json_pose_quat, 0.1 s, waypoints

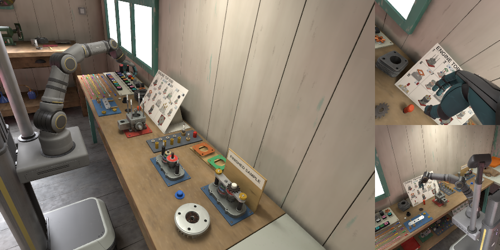R 524 282 272, 0 1 -100, 100 -6 0, 31, tips 12 18 105, 20 61 105, 5 61 105. Base. Camera 106 -1024 726, 49 71 -51, 85 -52 8
{"arm": {"position": [0.524, 0.282, 0.272], "rotation": [0.003, -0.726, -0.687, -0.004], "gripper": 0.031, "thumb": [0.012, 0.018, 0.105], "index": [0.020, 0.061, 0.105], "middle": [0.005, 0.061, 0.105]}, "base": [0.000, 0.000, 0.000]}

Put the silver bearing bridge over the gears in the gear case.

{"arm": {"position": [0.490, 0.387, 0.277], "rotation": [0.013, -0.710, -0.704, -0.018], "thumb": [0.012, 0.017, 0.105]}, "base": [0.001, 0.000, 0.001]}
